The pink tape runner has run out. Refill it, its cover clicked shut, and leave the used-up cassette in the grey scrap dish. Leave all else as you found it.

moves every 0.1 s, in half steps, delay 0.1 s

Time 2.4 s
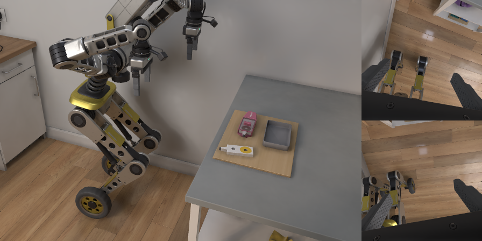C531 R472647552500600500477500403110e404617550 L520643630500600501477501403110e500602698

hold
B501500498
B503500492
B506500485
B510500477
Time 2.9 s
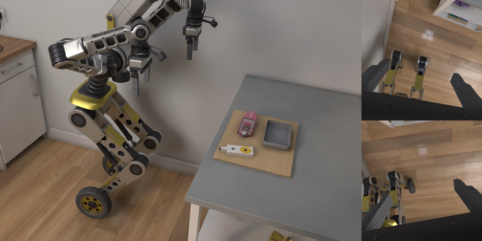C531 R471647552500600500475500403110e403617550 L520643629500600501475501403110e501602697

B513500469
L500500498 B515499462
R498500498 B518499455
B521499449
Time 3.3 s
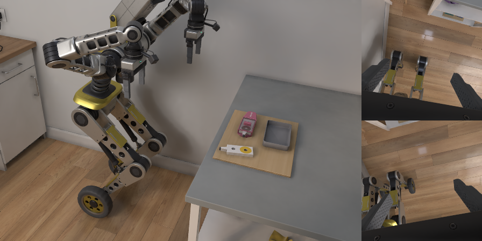C531 R464647546500600500465500406110e398617551 L521643617500600501465501406110e509602689

B523499443
B525499438
R498500500 B527498433
B529498429
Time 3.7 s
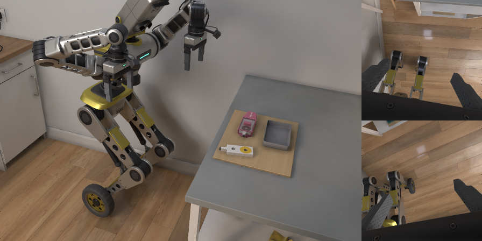C531 R451647538500600500449500414110e387617554 L520643598501600501449501414110e521602671

B530498426
B531498423
B532498421
L498500498 B533497419
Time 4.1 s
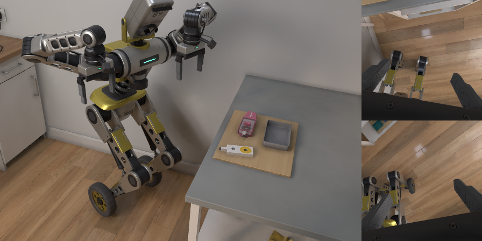C531 R433647531500600500430500428110e375617562 L514643573501600500430501428110e531602645

B533497419
B532497419
B532498420
B532498421
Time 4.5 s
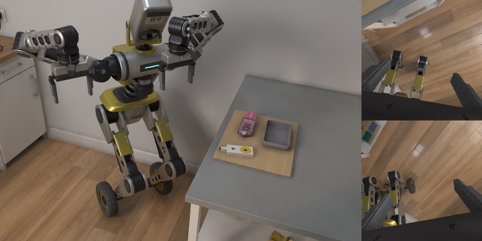C531 R412647528500600500415500448110e364617573 L501643548501600500415501448110e536602614

B531498424
B529498427
B528498431
B527498435
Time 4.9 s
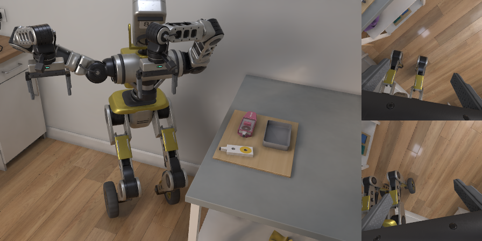C531 R393647530500600500405500469110e356617585 L484643530501600500405501469110e533602585

B524499440
L502500500 B522499445
B520499451
B517499458
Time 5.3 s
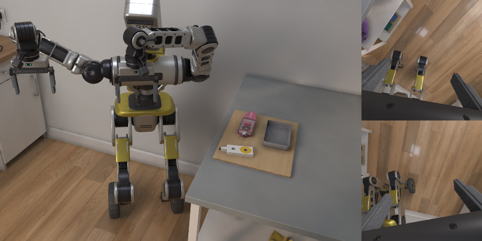C531 R379647535500600500401500487110e352617596 L469643518501600500401501487110e526602562

B514500465
R502500500 B511500472
B508500479
B505500487
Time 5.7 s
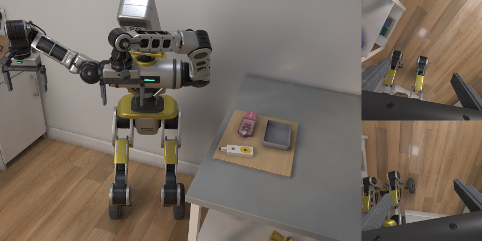C531 R371647539500600500400500497110e351617603 L459643513501600500400501497110e520602550

L502500502
B501500503
B501500513
R500500498 L500500498 B502500523
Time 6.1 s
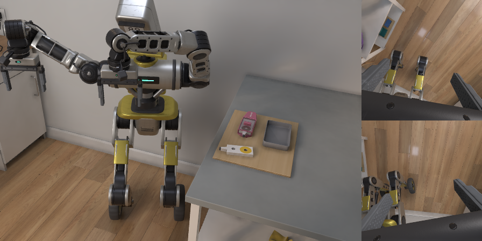C531 R371647539500600500400500498110e351617604 L459643512501600500400501498110e519602547

R502500498 B503500532
R502500498 L502500500 B504500541
B504500549
L502500500 B504500556
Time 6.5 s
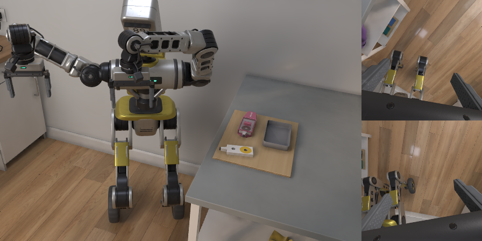C531 R380647526500600500401500487110e352617591 L470643510501600500401501487110e525602551

B505500563
R502500500 B506501569
R502500498 B506501573
B506500576
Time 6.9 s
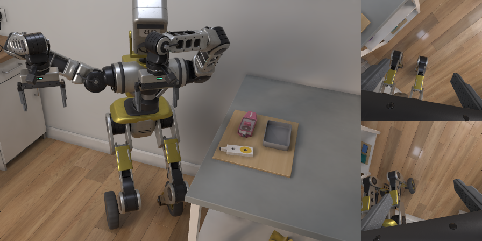C531 R399647508500600500406500467110e359617567 L491643509501600500405501467110e536602560

B506500578
R500500500 L500500500 B506501578
B506501578
B506500577
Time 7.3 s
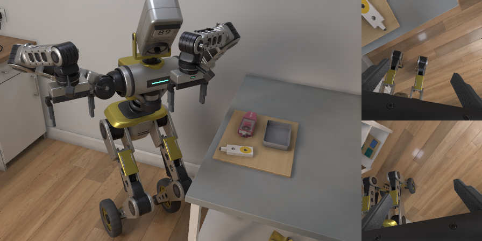C531 R427647491500600500416500445110e373617539 L515643514501600500416501446110e547602575

B506500574
B505500569
B505501564
B505501558
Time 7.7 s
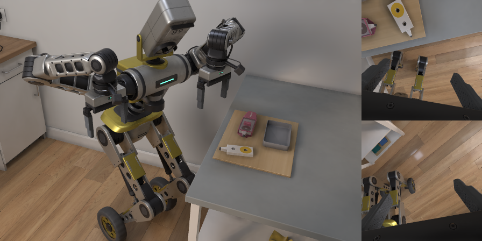C531 R455647481500600500430500428110e393617516 L536643524501600500430501428110e554602591

B504500551
R498500500 B503500543
B502500534
B502500525
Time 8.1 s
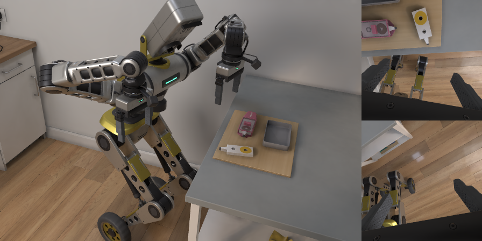C531 R475647479500600500442500419110e410617503 L549643533501600500442501419110e556602603

R498500500 L498500498 B501500516
hold
R498500500
hold
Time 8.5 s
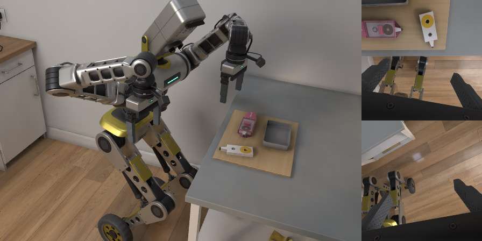C531 R480647479500600500445500416110e415617499 L551643536501600500445501416110e556602606

hold
hold
L511514515494512502492
R500500500500500500488 L524528532488528503476
L540542551480542503500
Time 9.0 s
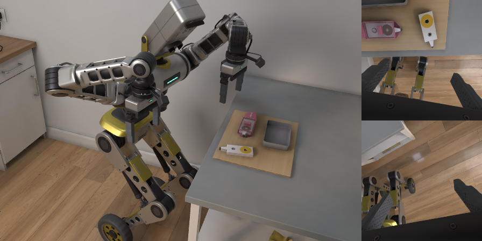C531 R479647479500600500445500416110e415617499 L552644537500600499442499419102e558602609

R500500500500500500484 L547552565474552504484
L549556571472558502500e578546619
R500500500500500500488 L549556571472558500484e564558618
L549556569470556496500e552570619
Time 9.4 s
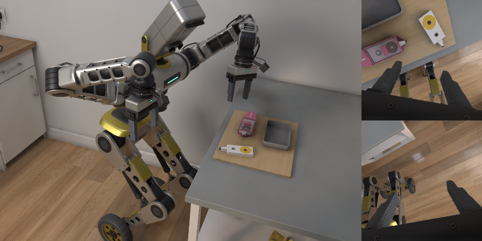C531 R480647479500600500445500416087e415617499 L562655550494598482416485448070e575609631

R500500500500500500488 L551558571469554492484e538580620
L551556571469554490500e524586619
R500500500500500500488 L551556571467554488485e508588614
L551554569467552484500e492584611
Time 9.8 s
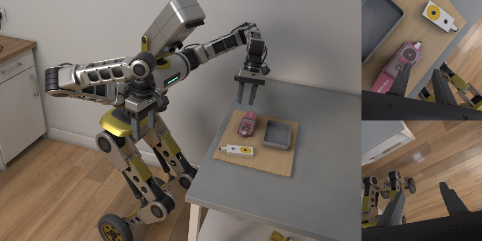C531 R480647479501600500445501416063e415617499 L573668566487592463402483491038e584627658

R500500500500500500487 L549552567467548482493e477574600
L540542553473538486500e473554578
L527528538481526489500
L513514519491512493500
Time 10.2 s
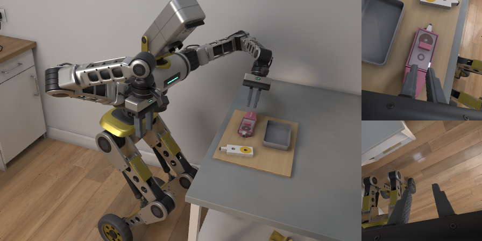C531 R480647479501600501445501416038e415617499 L583679580481582447404496529016e580643680

hold
hold
hold
hold
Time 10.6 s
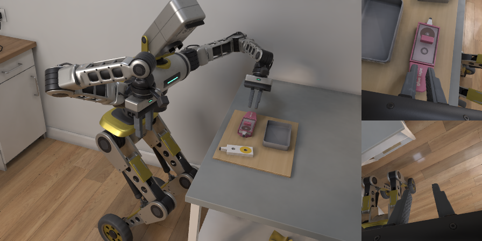C531 R480647479501600501445501416038e415617499 L584681582480581445406500534016e579645683

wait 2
R500502502502500496500
R500504504505500492500
R500506506509498489500
R502506506511496487500
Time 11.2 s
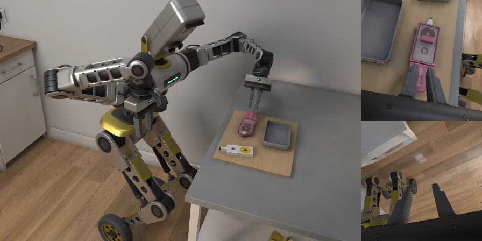C531 R480648479504600502445504416038e414619498 L584681582480581445406500534016e579645682

R507506508515496483500
R509506511517494481500
R511508513517492479500
R517506517518490477500
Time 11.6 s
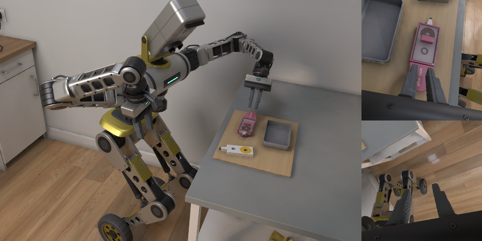C531 R481649481516598513450520416038e412628495 L584680582480581445406500534016e579645682

R524504522520486475500
R528500526520482475500
R532496530522478472500e524566468
R537492536522474472500e540570463
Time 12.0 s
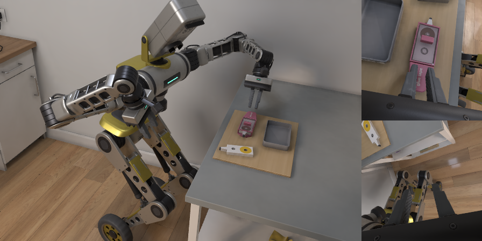C531 R486650486531590530465540416038e413641490 L584680582480581445406500534016e579645682

R541486541520470473500e552566464
R545478547518468475500e564556465 Le498500500
R550474549518466477500e578544465
R558476550517466481500e586536468
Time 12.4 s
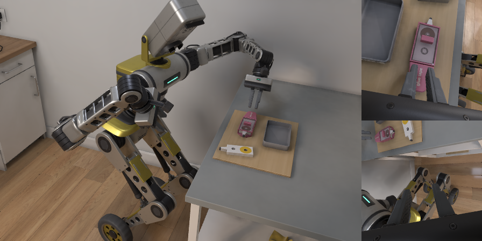C531 R494647495540576551493558419038e424656482 L584681582480581445406500534016e579645683

R567486547517472491500e594530473
R579492547518478501500e603520479
R592498550517482509500e611508486
R600502555511486515500e614496494
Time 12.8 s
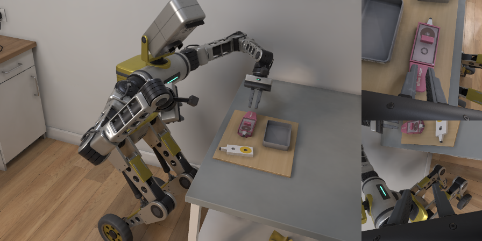C531 R509643506531565569515569429038e446662476 L584680582480581445406500534016e579644683

R604508561508492522500e610484502
R605516567502498526500e611480512
R603520575496500526500e612472522
R598526581490502527500e602464529
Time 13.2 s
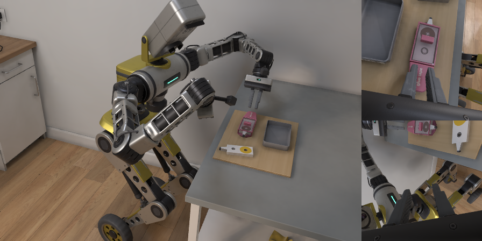C531 R532645519515565575509574434038e471659476 L584681582480581445406500534016e579645682

R590530584484504527500e597458537 Le500500500
R582534584478506526500e589456546
R574538583473508522500e580452551
R563542576469508518500e572450555
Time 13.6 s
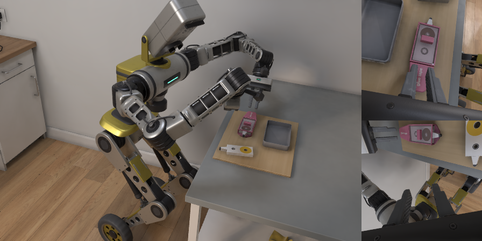C531 R552651538501575566493566425038e494650485 L584681582480581445406500534016e579645682

R555542568467510514500e562452558
R548542559465512510500e554454560
R544540549464512506500e546456561
R537538540464512504500e538460559
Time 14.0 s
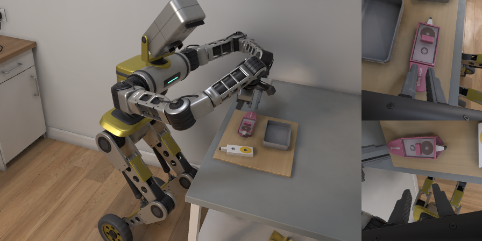C531 R564660554494589545480543412038e508639499 L584681582480581445406500534016e579645682

R532534532466512502500e532464558
R530528524470510498500e526468552
R527524518472508496500e517472547
R523520512476508496500e515476543
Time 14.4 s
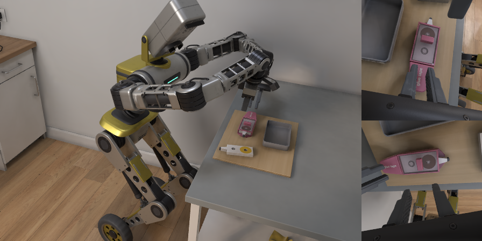C531 R572668562495598521472519406038e516631512 L584680582480581445406500534016e579644682

R519516509480508495500e510482535
R514512505482506495500e508486530
R510508503486504497500e506490522
R506504502492504499500
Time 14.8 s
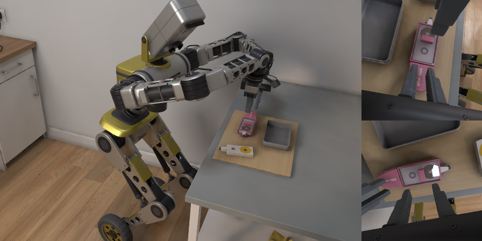C531 R576672564499600504467503406038e519627520 L584681582480581445406500534016e579645682

R504502500
hold
hold
hold
R500518500 L495522492
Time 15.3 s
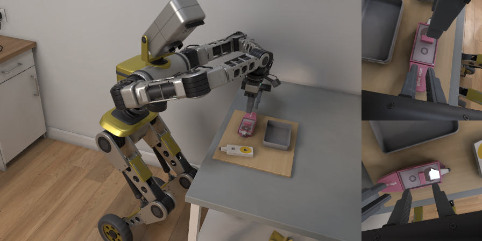C531 R577672564500600500465500406038e519626522 L584681582480581445406500534016e579645682

R500540500 L493542486500502502500
R500552500 L493544488
R500556500 L498534494
R500552498498498498500 L498530498
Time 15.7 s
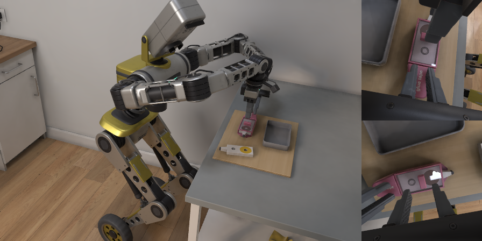C531 R577680564500600500465500406038e520629521 L583687580479581445406499535016e580646681

R500544498 L498530500
R502528498500500500500 L498532500502500500500
R504514500502500500463
hold
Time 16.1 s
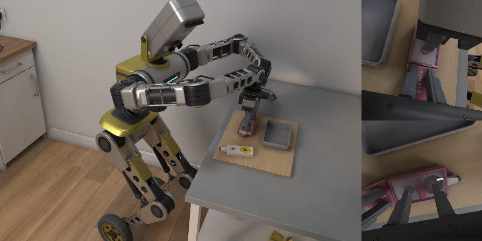C531 R577689564501600499466500406038e521633519 L583689580480580443406501535016e579647682

R502502498
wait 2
R502498500500500502500
R502494500
R502490500
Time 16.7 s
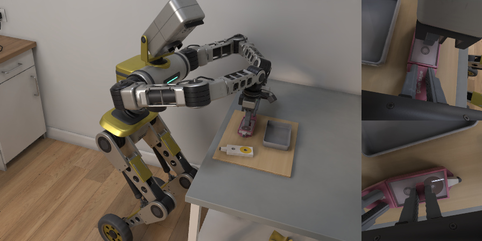C531 R577689564501600500466500406013e521634519 L583689580480580443406501535016e579647682

R502488500
R502490500
R502490500
R504490500
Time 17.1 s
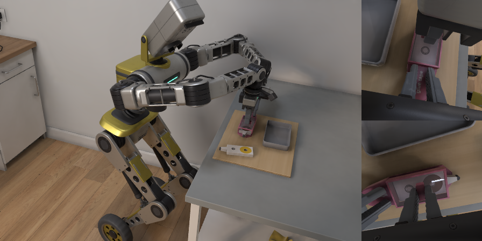C531 R577687564500600500466500406013e521633519 L583689580480580443406501535016e579647682

R502484498 L500528500
R499462490 L500502502
R492444478 L500476500510500499520
R472460444 L493460480525500490500
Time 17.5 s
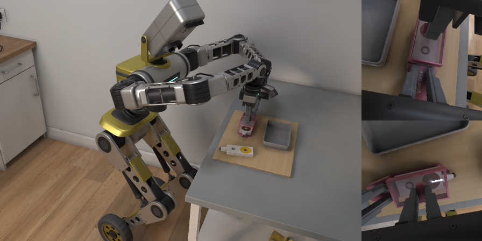C531 R577682563500600500466500406013e520630519 L583689580479580444406500535016e580647682

R454486409e446486420 L483464459547500483535e539426391
R448502387e434494410 L478484443561500478500e534412349
R446504389e430502417 L478496443560500476511e516420332
R446504391 L481502453551500480500e498442358
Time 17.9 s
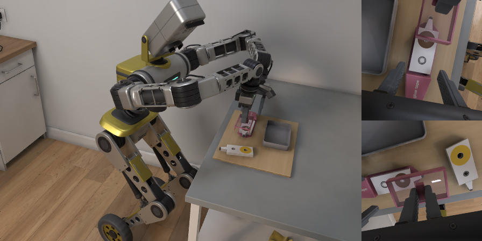C531 R569677546501600500466500406013e509627505 L580682573489595472406499535059e586634660

R446504391 L486502467535500486500
R446504393 L493500482518500493500
R446502393
R446502391
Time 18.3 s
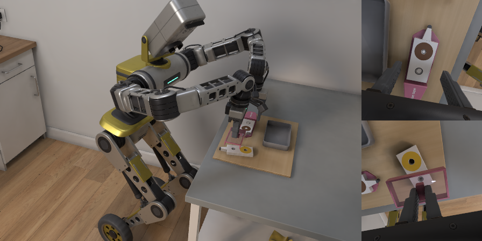C531 R557677521500600500466500406013e492630489 L577682565500600500406500534070e585625637

R446504391e423512463
R448504391e426510471
R449502397e434512479
R458502417
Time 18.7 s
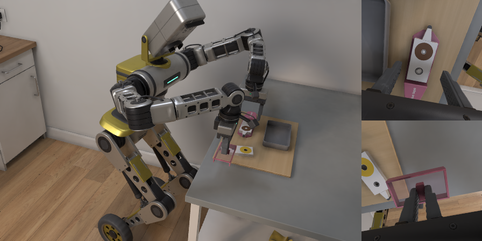C531 R545678497500600500466500406013e475633480 L577682565500600499406500534070e585625637

R472500440
R486500469
hold
hold
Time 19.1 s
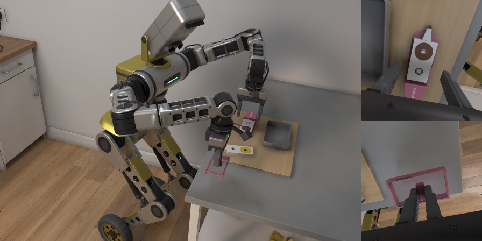C531 R538678483500600500466500406013e467636478 L577682565500600499406500534070e585625637

hold
L500522500502500500500
L502544500
R500502500 L502552502
